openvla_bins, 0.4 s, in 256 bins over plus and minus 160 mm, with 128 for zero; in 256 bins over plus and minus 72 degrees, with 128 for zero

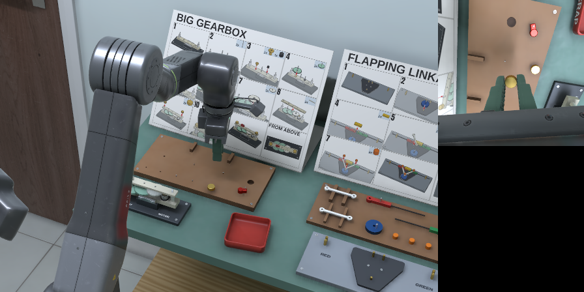R -2 14 1685, -2 76 65, -13 64 -75, 17. Base. Camera 1195, 2 -76 -65

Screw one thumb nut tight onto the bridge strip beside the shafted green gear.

66 132 110 129 86 92 1 128 128 128
